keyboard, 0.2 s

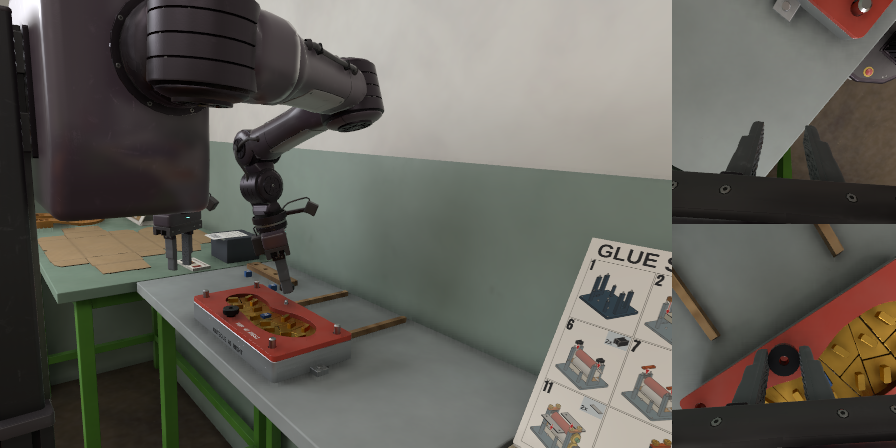R -92 311 951, 24 97 3, 15 0 -99, 29. L -350 307 1076, 1 100 0, -38 1 -92, 38. Base. Camera 399, 1 19 98, 100 -3 0

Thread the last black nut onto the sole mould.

R> d2 s3 x29 B 0 2 0.0
